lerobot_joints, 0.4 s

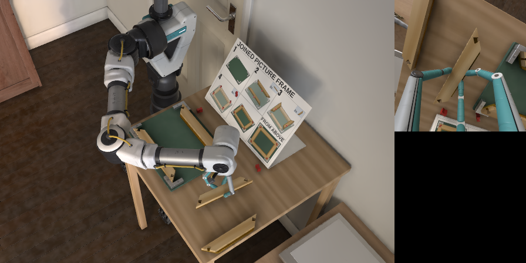R joints 89 41 -72 84 -98 103 51, 605 -182 901, 0 0 -100, -98 18 0, 31, tips 0 -29 199, 15 11 197, -15 11 197. Torso joints 267. Base. Camera 1176 -745 2322, -46 37 -81, 61 79 1
{"j1.pos": 88.6, "j2.pos": 41.2, "j3.pos": -71.6, "j4.pos": 84.0, "j5.pos": -97.7, "j6.pos": 102.6, "j7.pos": 51.2, "grip.pos": 18, "thumb_x.pos": 0.0, "thumb_y.pos": -29.2, "thumb_z.pos": 199.4, "index_x.pos": 14.6, "index_y.pos": 11.0, "index_z.pos": 197.5, "middle_x.pos": -14.6, "middle_y.pos": 11.1, "middle_z.pos": 197.4, "t1.pos": 267.0, "forward.pos": 0.0, "left.pos": 0.0, "turn_left.pos": 0.0}

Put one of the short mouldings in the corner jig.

{"j1.pos": 91.2, "j2.pos": 50.0, "j3.pos": -73.2, "j4.pos": 102.2, "j5.pos": -90.6, "j6.pos": 102.0, "j7.pos": 58.3, "grip.pos": 7, "thumb_x.pos": 0.0, "thumb_y.pos": -8.9, "thumb_z.pos": 194.1, "index_x.pos": 2.4, "index_y.pos": 1.4, "index_z.pos": 192.5, "middle_x.pos": -2.6, "middle_y.pos": 1.4, "middle_z.pos": 192.4, "t1.pos": 269.1, "forward.pos": -0.1, "left.pos": 0.1, "turn_left.pos": 0.0}
